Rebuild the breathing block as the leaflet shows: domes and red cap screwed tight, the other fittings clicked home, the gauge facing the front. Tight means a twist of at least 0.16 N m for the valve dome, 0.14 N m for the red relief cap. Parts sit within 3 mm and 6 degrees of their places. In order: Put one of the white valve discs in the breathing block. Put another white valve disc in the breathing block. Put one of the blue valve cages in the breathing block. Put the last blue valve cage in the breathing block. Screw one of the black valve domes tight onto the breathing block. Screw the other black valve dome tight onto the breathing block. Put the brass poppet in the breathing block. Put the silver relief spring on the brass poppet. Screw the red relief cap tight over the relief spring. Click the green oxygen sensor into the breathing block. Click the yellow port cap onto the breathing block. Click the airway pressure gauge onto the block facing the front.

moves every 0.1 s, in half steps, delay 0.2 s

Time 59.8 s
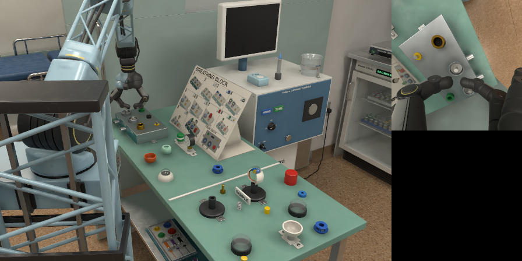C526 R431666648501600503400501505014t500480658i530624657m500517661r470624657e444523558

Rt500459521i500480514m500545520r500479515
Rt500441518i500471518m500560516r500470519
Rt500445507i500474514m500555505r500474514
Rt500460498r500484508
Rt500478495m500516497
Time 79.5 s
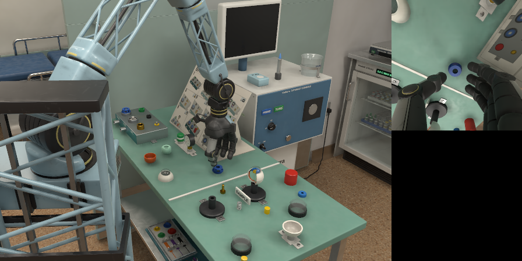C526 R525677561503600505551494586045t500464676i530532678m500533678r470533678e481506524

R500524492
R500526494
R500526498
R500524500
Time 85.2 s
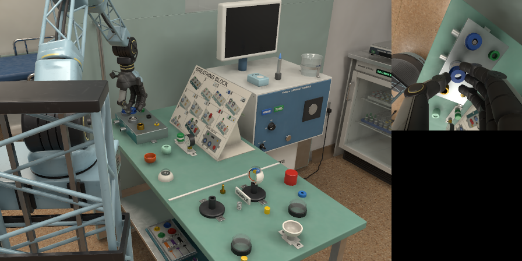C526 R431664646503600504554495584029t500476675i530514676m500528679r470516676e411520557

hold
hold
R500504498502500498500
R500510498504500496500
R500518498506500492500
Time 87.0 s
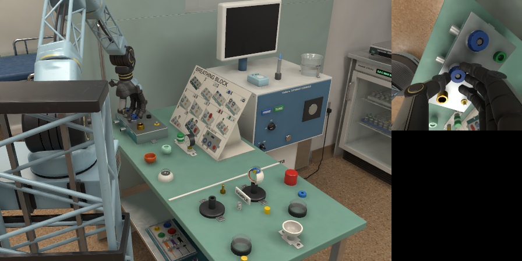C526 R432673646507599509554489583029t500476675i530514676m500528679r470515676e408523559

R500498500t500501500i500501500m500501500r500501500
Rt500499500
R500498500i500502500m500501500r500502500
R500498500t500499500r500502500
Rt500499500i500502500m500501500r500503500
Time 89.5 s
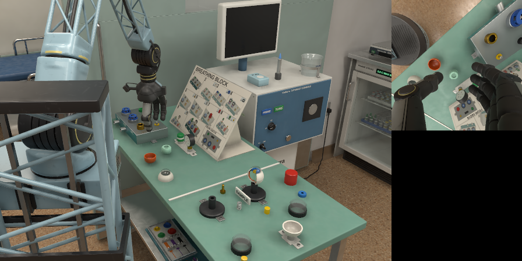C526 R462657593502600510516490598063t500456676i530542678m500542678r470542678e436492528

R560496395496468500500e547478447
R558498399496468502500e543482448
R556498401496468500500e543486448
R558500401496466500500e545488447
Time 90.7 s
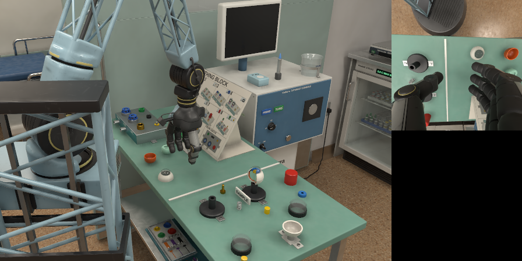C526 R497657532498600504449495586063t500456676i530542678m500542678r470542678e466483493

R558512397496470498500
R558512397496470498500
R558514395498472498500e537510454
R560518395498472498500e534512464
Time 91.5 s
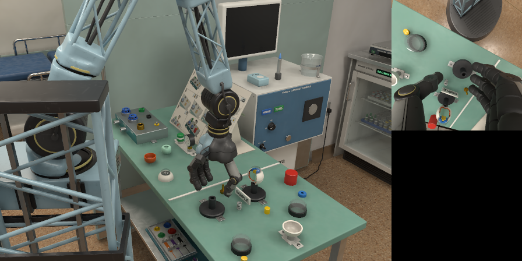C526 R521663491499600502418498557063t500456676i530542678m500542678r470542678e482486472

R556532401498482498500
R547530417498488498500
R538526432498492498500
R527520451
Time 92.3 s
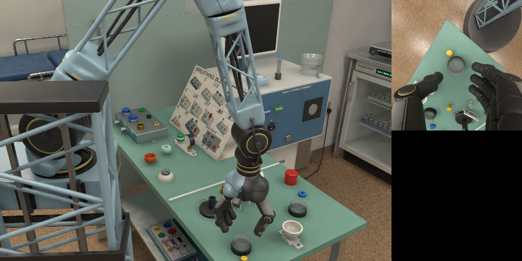C526 R538673461500600501409499542063t500456676i530542678m500542678r470542678e498495452

hold
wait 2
R498508500
R498516500
R498524500498498500500
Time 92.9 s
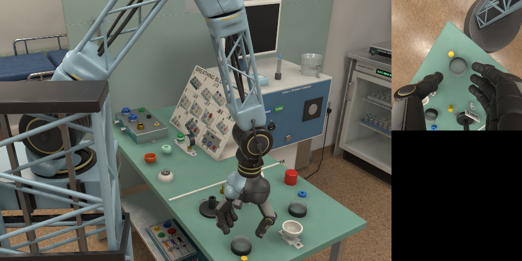C526 R539673460500600500410500543063t500456676i530542678m500542678r470542678e499496451

R500528498
R500532500
R500534500
R500530500
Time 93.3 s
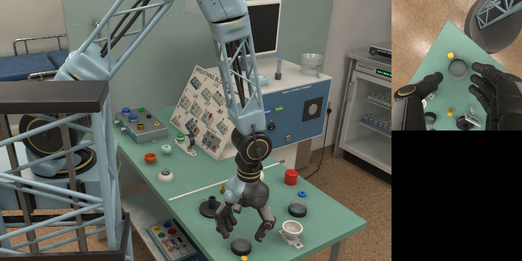C526 R539677460500600500409500542063t500456676i530542678m500542678r470542678e503498453

R500522500
R500514500500500498500
R500508500
R498504500
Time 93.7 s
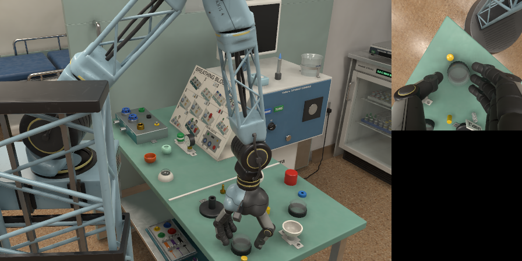C526 R539683460500600500409500542063t500456676i530542678m500542678r470542678e508503454

hold
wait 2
Rt500504500i500497500m500496500r500497500
Rt500507500i500493500m500493500r500493500
Rt500510500i500490500m500490500r500490500
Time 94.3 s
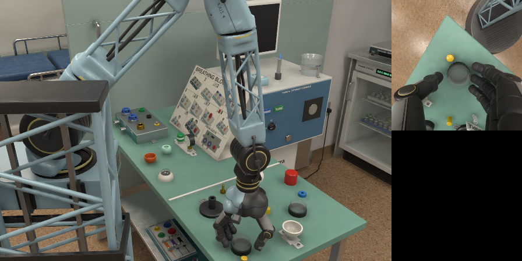C526 R539684460501600500409501542063t500456676i530542678m500542678r470542678e508504454

Rt500511500i500489500m500488500r500488500
Rt500505499i500498500m500497499r500498500
Rt500509497i500498499m500495498r500498499
Rt500515495i500497498m500491497r500497498
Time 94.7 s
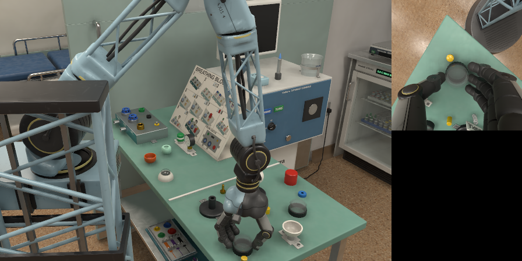C526 R539684460501600500409501542049t500463676i530532678m500535679r470531678e508504454

Rt500516495i500495498m500489497r500495498
Rt500515496i500494499m500485497r500494499
Ri500494500m500482497
Rm500481496r500497500
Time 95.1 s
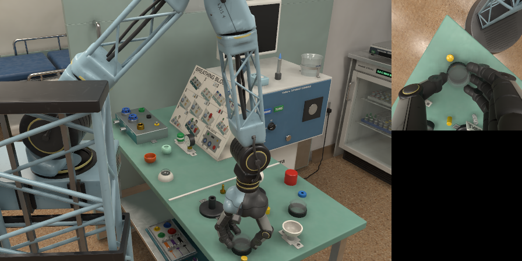C526 R539684460501600500409501542047t500468674i530529676m500539678r470528676e508504454

Rt500513497i500495499m500480496r500498500
Rt500514497r500498500
R500498500
R500488500
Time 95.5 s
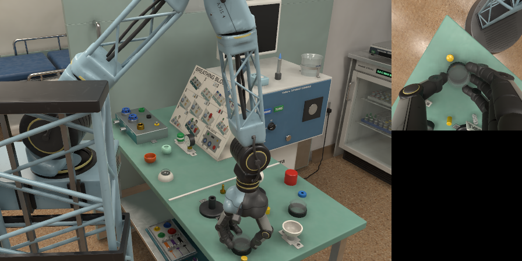C526 R539684460501600500409501542047t500468675i530527677m500538679r470525676e508504454

R498476504
R493458514500496500500
R484444529500492500500
R471438552500488500500
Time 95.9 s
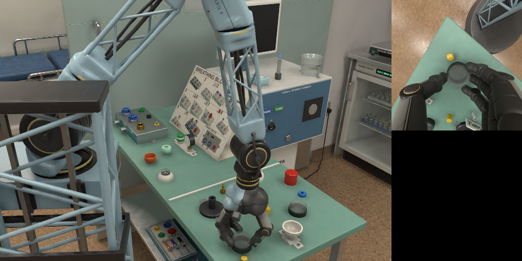C526 R538681460501600500409501542047t500468675i530527677m500538679r470523676e507502454

R456440576500484500500
R444446601500478500500
R437452615500474502500e436460562
R433460622500470502500e442468563
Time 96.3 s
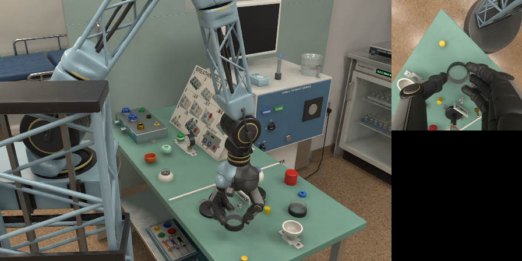C526 R532669472501600500406501533047t500468675i530527677m500538679r470523676e495493458

R431468624502468502500e447474559
R429476624502466502500e453482555
R429480624502464502500e459486554
R431484626500460500500e465492554
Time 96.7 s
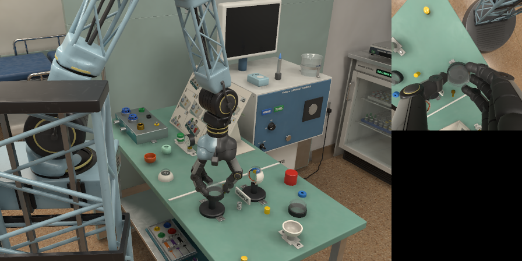C526 R518662496501600500401501513047t500468675i530527677m500538679r470523676e483486471

R431486626500460500500e471496554
R429490626502460502500e475502555
R429494626502458502500e481506555
R431496626502456502500
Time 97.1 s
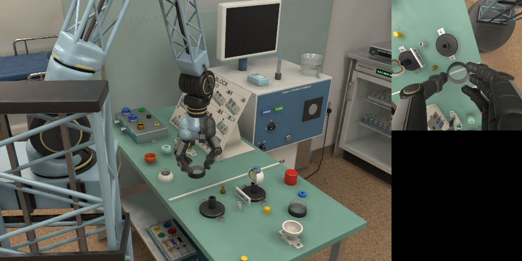C526 R504658521501600499401501486047t500468675i530527677m500538679r470523676e474483483

R431496626502456500500
R431494626502456500500
R429496624502456500500
R431496624502456502500
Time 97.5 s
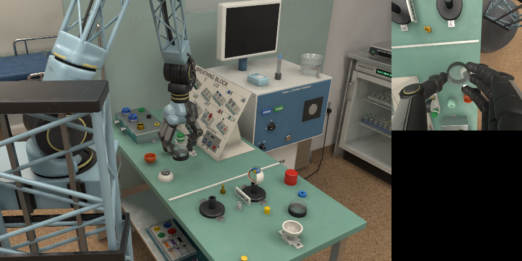C526 R489657546501600500410501457047t500468675i530527677m500538679r470523676e470485495

R431496624502456502500
R431494626500454502500
R429494626500456500500
R429496626502456500500
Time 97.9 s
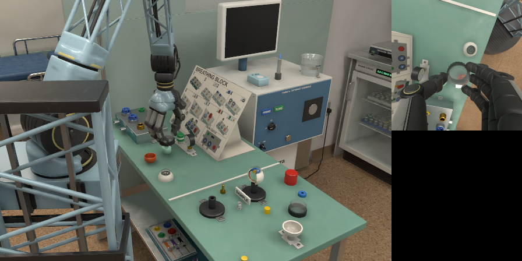C526 R475656571500600500428500431047t500468675i530527677m500538679r470523676e469489507

R429496626502458500500
R431496626502458500500e492542570
R431496626502460500500e488546571
R429496626502462502500e490550572
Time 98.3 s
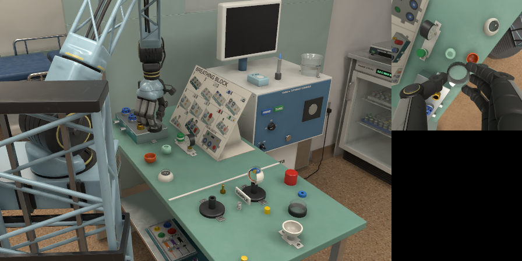C526 R460655597500600499452500412047t500468675i530527677m500538679r470523676e469497521

R429498626502464500500e490556574
R429500626502466500500e486562577
R427504626502466500500e480568577
R429506626502468500500
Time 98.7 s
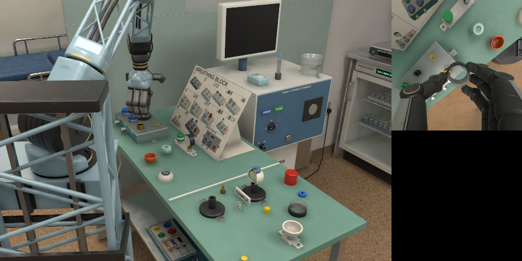C526 R446655622500600500476500403047t500468675i530527677m500538679r470523676e467507536

R431512624502472500500
R435516616502478500500
R442518603502482500500
R451518583504488500500
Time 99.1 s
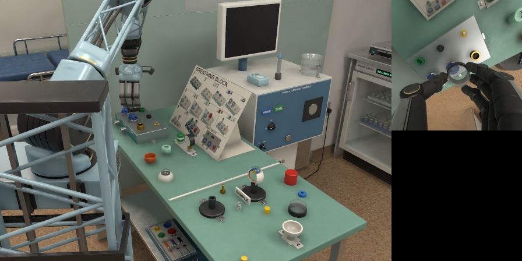C526 R432656647500600499497499400047t500468675i530527677m500538679r470523676e462523552

R462516566504494500500
R475514545
R484508529502498500500
R493504516
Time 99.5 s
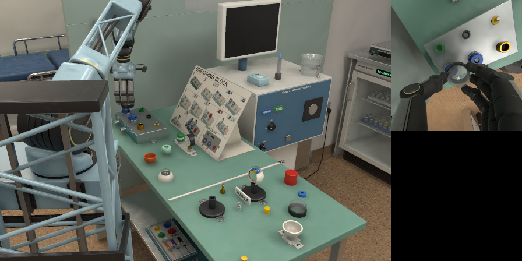C526 R422660663500600500505500400047t500468675i530527677m500538679r470523676e454537564

hold
hold
R500500500
hold
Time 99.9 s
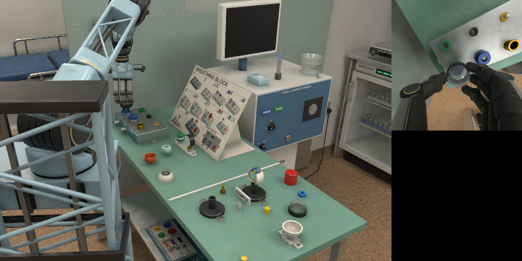C526 R421661666500600500506500400047t500468675i530527677m500538679r470523676e452541566

hold
hold
Rt500513497i500495499
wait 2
R498504500
R496510502
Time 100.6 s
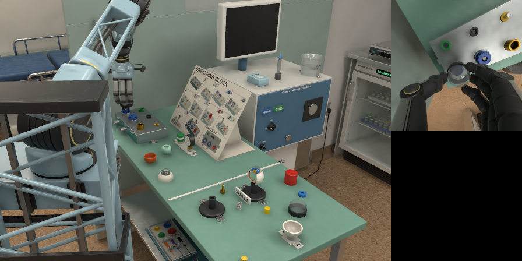C526 R421661666500600500506500400047t500468676i530527677m500538679r470523676e452541566

R494516504502500500500
R494518504
R496520502
R498522500
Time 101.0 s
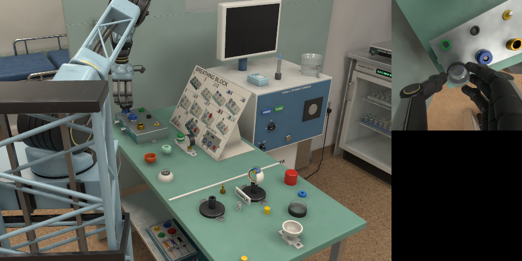C526 R420663666500600501506501400047t500467676i530527677m500538679r470523676e452542567

R500526500
R502524500
R502520500
R500516500
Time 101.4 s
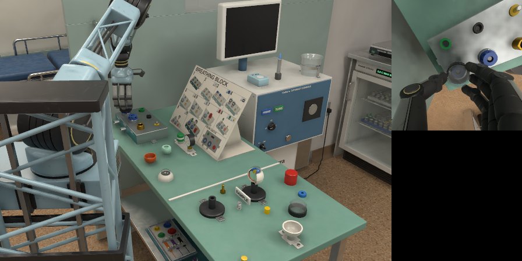C526 R419667667500600501506501400047t500467676i530527677m500538679r470523676e451544568

R500510500
R500508500
hold
R500504500
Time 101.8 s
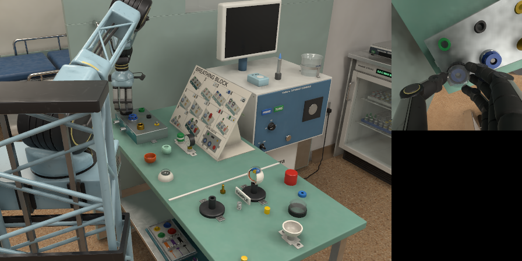C526 R419671667500600501506501400047t500467676i530526677m500537678r470523676e451546569

hold
hold
R500504500500538500500
R502504500500576500500
R502504500502596500500
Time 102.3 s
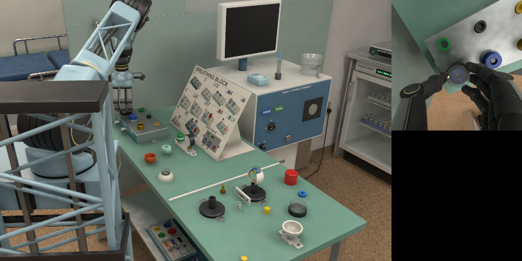C526 R419671667500600501505501400047t500467676i530526677m500537678r470523676e451546569

R502504498502598500500
R502504498500600500500
R500504498500604500500
R500504496500604500500
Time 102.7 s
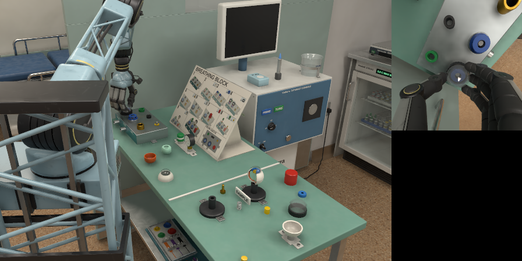C526 R420671667500600501443501418047t500467676i530526677m500537678r470523676e446543569

R500504496500604500500
R498504496500604500500
R496504494500604500500
R496504494500604500500
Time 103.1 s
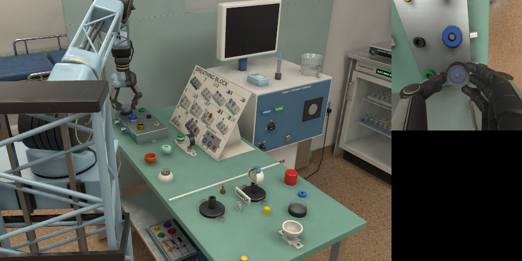C526 R421671667500600501403500475047t500467676i530526677m500537678r470523676e438541569

R494504496498604500500t500516496i500497499m500483496
R494504496498604502500
R492504496500604502500
R492504496500604500500
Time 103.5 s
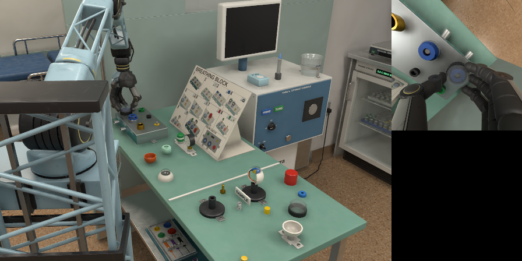C526 R421671666500600501411500545047t500466676i530525676m500536678r470523676e431539569

R490504495500604500500
R490504497500604500500
R490504499500604502500
R488504499500604502500
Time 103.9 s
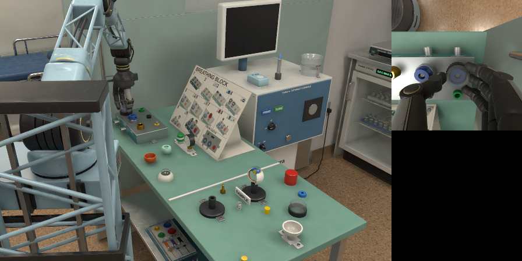C526 R421671666500600501462500592047t500466676i530525676m500536678r470523676e423538569

R488504501500604502500
R488504501500604500500
R488504503500604500500
R490504505500604500500
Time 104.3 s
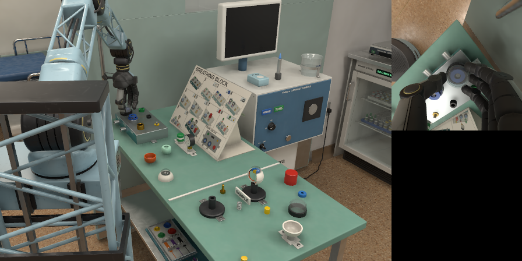C526 R421671665500600500532500595047t500466676i530525676m500536678r470523676e415538569

R490504505502604502500
R490504507502604502500
R492504508500604500500
R494504508500602500500
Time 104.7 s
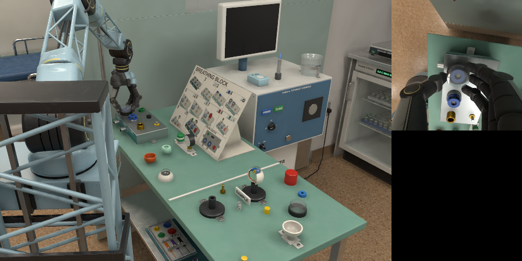C526 R420671665499600501586500550047t500467676i530525676m500537678r470523676e406540569

R493504510500600500500
R496504508502600502500
R498504508500600500500
R498502508500598500500
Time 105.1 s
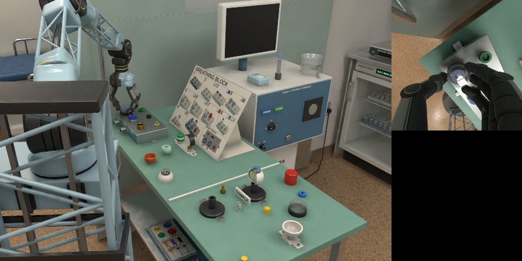C526 R419672665500600500598500483047t500468676i530526676m500538678r470523676e399543569

R500504508500598500500e462526502
R500502506502598502500t500513496m500479496e464524502
R500502504502600500500
R502504502500600500500
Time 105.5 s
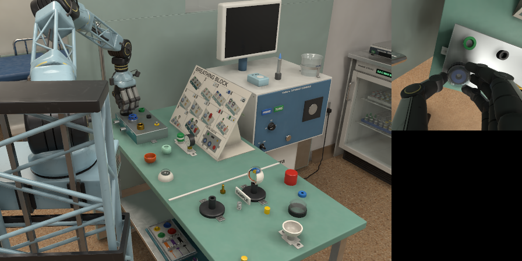C526 R419672666500600501565501424047t500469676i530526676m500539678r470523676e392546569

R502504502500600500500
R500502502502584502500
R500502500502550500500
hold
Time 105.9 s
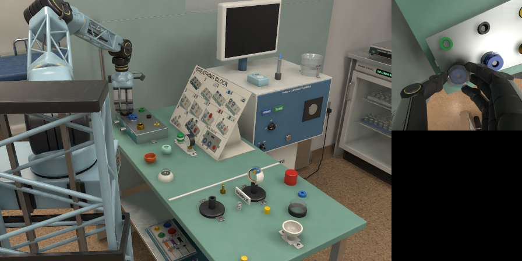C526 R420672667500600501503501400047t500468676i530526676m500538678r470523676e385551569

hold
Rt500512497m500484497
R498500500t500505499i500499500m500493499
Rt500499500i500501500m500500501
R498498500500498502500m500501500r500501500
R498496500500490502500t500499500i500501500r500502500
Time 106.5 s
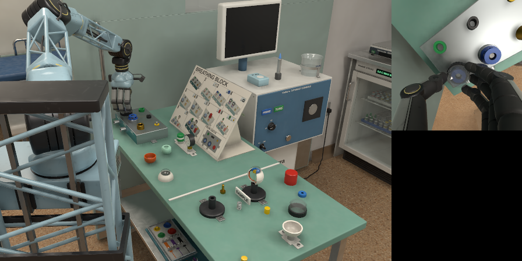C526 R420672667500600501489501401048t500467676i530526676m500538678r470523676e384552569

R498494500500474500500i500502500m500501500
R498490500500446498500t500498500i500503500m500502500r500503500
R498490500500420500500t500493499i500508500m500506499r500508500
R500494500500406500500t500489499i500514500m500509499r500514501
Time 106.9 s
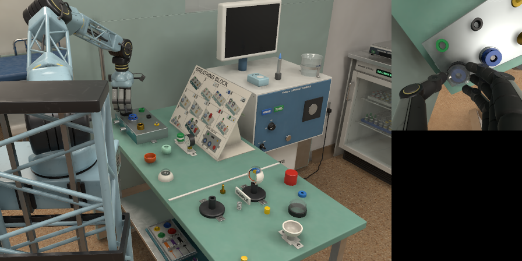C526 R419671667500600501502501400052t500465676i530528677m500540679r470525676e385551569

R500498498500402500500t500491500i500515501m500509499r500514502
R498498498502402500500t500495500i500508501m500504500
R500500496500402500500i500502501m500499500r500505501
R500498498500402500500m500497500e526484499
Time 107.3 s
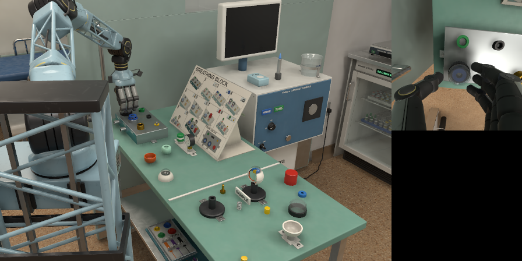C526 R419670667500600501562501421069t500456676i530542677m500549678r470538678e390547568

R500500498500402500500m500496500r500502500
R498500498500402500500
R502500496500402500500m500497500r500501500
R502500496500402500500m500497500
